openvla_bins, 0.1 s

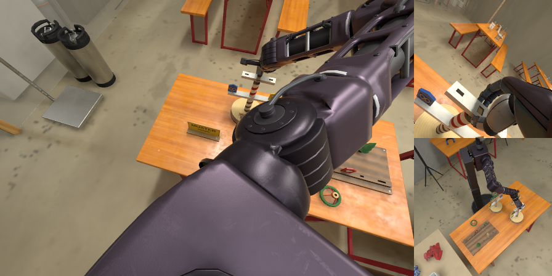R 204 -240 674, 1 43 90, 30 -86 41, 20, tips 13 23 104, 20 56 105, 6 56 105, -8 36 47, -18 35 43. Base. Head -50 65. Camera 778, 0 -42 -91

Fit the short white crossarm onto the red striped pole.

128 129 129 128 128 128 17 128 128 128 128 128 128 128 128 128 128 128 128 128 128 128 128 128 128 128 128
